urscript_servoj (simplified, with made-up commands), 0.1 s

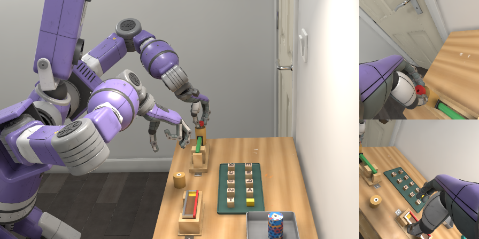R joints 143 47 -87 133 -103 80 -109, 439 -69 203, 0 0 -100, 95 32 0, 60, tips 15 9 125, 24 84 125, 6 84 125, -10 40 66. L joints -18 130 45 119 71 -85 121, 506 290 110, -1 0 -100, -56 -83 0, 19, tips 17 -29 124, 23 -61 125, 6 -64 125, -10 -40 59. Torso joints 326. Base. Camera 614 -1276 796, -11 91 -39, 99 8 -8
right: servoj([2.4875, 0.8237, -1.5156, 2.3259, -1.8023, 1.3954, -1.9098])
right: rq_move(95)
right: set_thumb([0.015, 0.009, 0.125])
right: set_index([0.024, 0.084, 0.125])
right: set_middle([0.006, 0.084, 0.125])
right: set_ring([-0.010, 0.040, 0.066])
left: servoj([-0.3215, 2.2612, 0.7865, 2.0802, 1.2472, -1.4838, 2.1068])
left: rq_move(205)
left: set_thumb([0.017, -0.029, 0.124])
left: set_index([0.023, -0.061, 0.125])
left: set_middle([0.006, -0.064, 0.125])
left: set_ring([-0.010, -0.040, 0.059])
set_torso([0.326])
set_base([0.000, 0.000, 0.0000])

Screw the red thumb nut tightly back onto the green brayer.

right: servoj([2.4878, 0.8217, -1.5161, 2.3255, -1.8027, 1.3966, -1.9088])
right: rq_move(96)
left: servoj([-0.2361, 2.0634, 0.7242, 2.1767, 1.0884, -1.2263, 1.6323])
left: rq_move(246)
left: set_thumb([0.015, -0.045, 0.119])
left: set_index([0.022, -0.054, 0.123])
left: set_middle([0.006, -0.057, 0.122])
left: set_ring([-0.010, -0.041, 0.057])
set_base([0.000, 0.000, 0.0001])
